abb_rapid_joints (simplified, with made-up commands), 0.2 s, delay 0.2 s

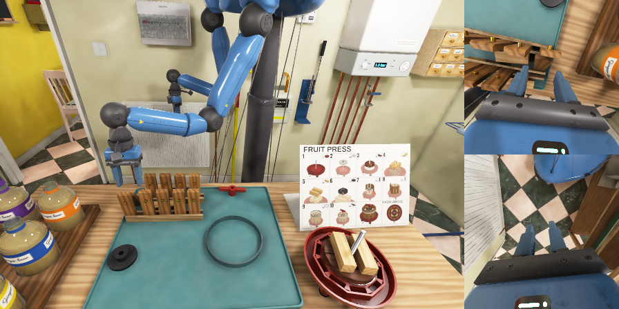R joints 14 -21 133 0 -111 -14, 285 -267 119, 0 0 -100, 0 100 0, 30. L joints 11 24 87 -6 -108 -122, 566 330 149, 3 10 -99, 95 -32 -1, 52. Torso joints 749. Base. Camera 507 968 617, -37 -76 -53, -91 41 5
T_ROB_R: MoveAbsJ [14.1,-21.5,132.8,0.0,-111.4,-14.1], v10, fine, tool0;
T_ROB_R: g_MoveTo 30.0;
T_ROB_L: MoveAbsJ [10.8,23.6,86.8,-5.5,-107.8,-121.6], v10, fine, tool0;
T_ROB_L: g_MoveTo 51.7;
Set_torso [748.8];
Set_base [0.0,0.0,0.0];

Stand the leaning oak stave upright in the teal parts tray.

T_ROB_L: MoveAbsJ [10.8,22.1,80.8,-5.4,-100.1,-121.0], v150, fine, tool0;
